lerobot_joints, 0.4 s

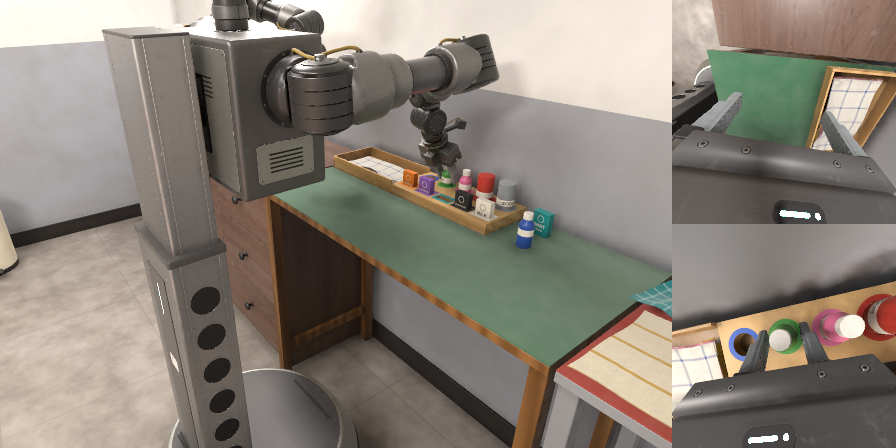R joints 93 1 -115 76 -60 -18 -14, 657 -41 55, 47 -1 -88, -1 -100 0, 42. L joints 121 46 -124 125 -69 11 67, 437 317 167, 0 0 -100, 99 -16 1, 110. Torso joints 708. Base. Camera -369 -887 547, 53 72 -44, 80 -60 -2
{"right_j1.pos": 93.5, "right_j2.pos": 1.3, "right_j3.pos": -115.4, "right_j4.pos": 76.3, "right_j5.pos": -59.5, "right_j6.pos": -18.3, "right_j7.pos": -13.6, "right_grip.pos": 39, "left_j1.pos": 121.2, "left_j2.pos": 45.6, "left_j3.pos": -123.5, "left_j4.pos": 125.4, "left_j5.pos": -69.2, "left_j6.pos": 11.3, "left_j7.pos": 66.6, "left_grip.pos": 100, "t1.pos": 707.8, "forward.pos": 0.0, "left.pos": 0.0, "turn_left.pos": 0.0}

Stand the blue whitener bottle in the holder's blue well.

{"right_j1.pos": 97.7, "right_j2.pos": 2.8, "right_j3.pos": -112.5, "right_j4.pos": 83.4, "right_j5.pos": -64.7, "right_j6.pos": -17.8, "right_j7.pos": -8.6, "right_grip.pos": 39, "left_j1.pos": 121.2, "left_j2.pos": 45.6, "left_j3.pos": -123.5, "left_j4.pos": 125.4, "left_j5.pos": -69.2, "left_j6.pos": 11.3, "left_j7.pos": 66.6, "left_grip.pos": 100, "t1.pos": 707.8, "forward.pos": 0.0, "left.pos": 0.0, "turn_left.pos": 0.0}
